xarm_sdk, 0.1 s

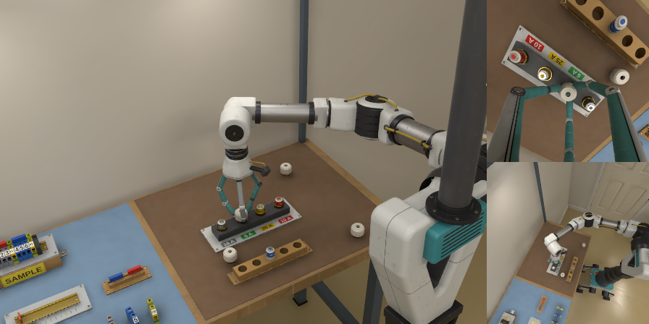R 592 56 60, 0 0 -100, 0 100 0, 30, tips 0 -22 198, 21 6 199, -16 14 199. Base. Camera -414 663 1090, 69 -43 -59, -56 -83 -5
arm.set_servo_cartesian([592.4, 55.7, 59.8, 179.9, -0.3, -179.8])
arm.set_gripper_position(148)
arm.move_thumb(0.0, -21.9, 198.5)
arm.move_index(21.1, 6.0, 199.3)
arm.move_middle(-15.9, 13.6, 198.5)
base.move(0.0, 0.0, 0.0)

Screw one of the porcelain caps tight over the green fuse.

arm.set_servo_cartesian([591.8, 56.1, 59.7, 180.3, -0.1, -180.3])
arm.set_gripper_position(152)
arm.move_thumb(0.0, -22.6, 198.3)
arm.move_index(20.2, 7.5, 199.0)
arm.move_middle(-17.3, 13.0, 198.4)
base.move(0.1, 0.0, 0.0)
